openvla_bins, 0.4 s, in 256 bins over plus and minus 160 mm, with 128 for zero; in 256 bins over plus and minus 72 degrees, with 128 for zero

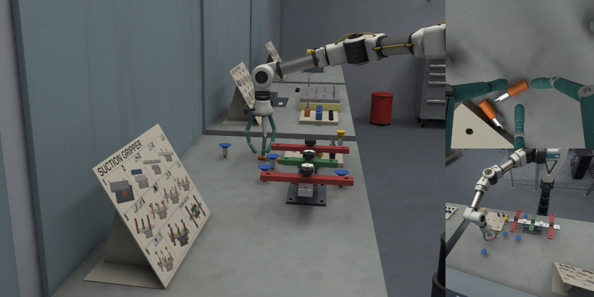R 151 11 2037, 1 96 27, -9 -27 96, 40, tips 0 -26 199, 23 13 200, -23 13 199. Base. Camera 603, 0 -96 -27

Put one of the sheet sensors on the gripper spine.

128 139 132 128 129 128 58 128 128 128 128 128 128 128 128 128 128 128 128
